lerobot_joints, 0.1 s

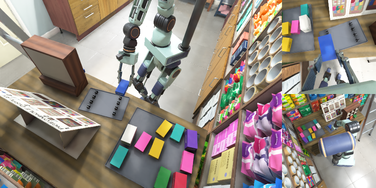R joints -14 11 7 133 25 16 -42, 422 189 997, 29 26 -92, 65 -76 -1, 52. Torso joints 397. Base. Camera 669 684 1656, -35 -46 -82, -85 52 7
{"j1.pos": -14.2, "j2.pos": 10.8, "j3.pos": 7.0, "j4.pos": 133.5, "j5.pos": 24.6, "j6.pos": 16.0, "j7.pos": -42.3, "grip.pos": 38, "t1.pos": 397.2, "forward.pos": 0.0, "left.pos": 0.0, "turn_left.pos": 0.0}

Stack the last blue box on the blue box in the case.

{"j1.pos": -7.3, "j2.pos": 10.1, "j3.pos": 4.6, "j4.pos": 134.0, "j5.pos": 31.3, "j6.pos": 18.8, "j7.pos": -56.8, "grip.pos": 36, "t1.pos": 397.3, "forward.pos": 0.0, "left.pos": -0.1, "turn_left.pos": 0.0}
